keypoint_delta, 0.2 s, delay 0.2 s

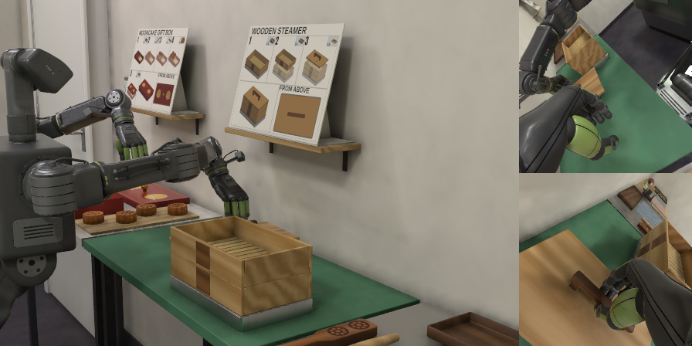R -64 503 1824, 0 100 0, 65 0 -76, 13, tips 16 33 124, 20 63 125, 4 60 125, -13 57 121, -27 58 109. L -393 384 1994, 1 100 -1, -49 1 87, 28, tips 15 -26 124, 21 -68 126, 4 -69 125, -13 -69 122, -27 -70 110. Base. Camera 597, 0 19 98, 100 0 0

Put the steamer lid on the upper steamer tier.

R497497498508499490492499509t500516494i501492497m500494497r501497499l500501500 L500500500t500500500i501500500m500499500r500500500l500500500 B500500500
